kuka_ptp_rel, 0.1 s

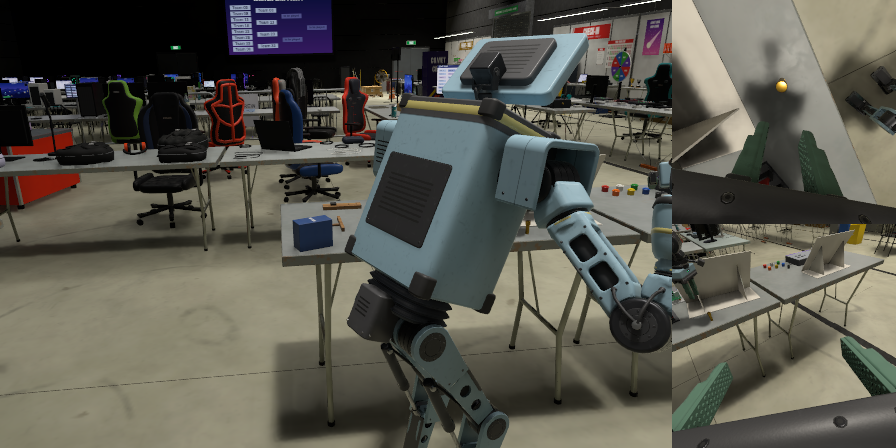R joints 16 46 70 141 -74 88 -15, 319 -388 356, 78 50 -36, 59 -79 18, 110. L joints 109 41 -81 83 -95 95 -21, 579 274 155, 0 0 -100, -88 -47 0, 31. Torso joints 425. Base. Camera -826 -968 611, 44 85 -30, 88 -47 -2

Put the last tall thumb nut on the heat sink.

L: PTP_REL {A1 -0.73, A2 -1.13, A3 -0.10, A4 -1.66, A5 -0.41, A6 -0.84, A7 3.43}
